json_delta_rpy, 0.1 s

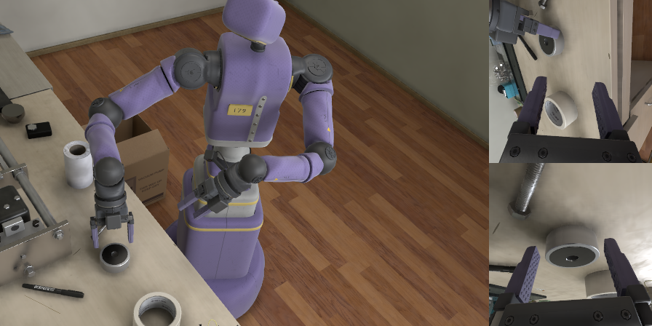R 408 -341 40, 32 6 -94, -18 98 0, 68. L 389 -167 125, 8 -71 -70, -12 69 -71, 48. Camera 1186 -302 1063, -70 21 -69, 13 98 16

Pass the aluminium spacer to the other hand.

{"right": {"position": {"x": 5.9, "y": 0.8, "z": -5.8}}}
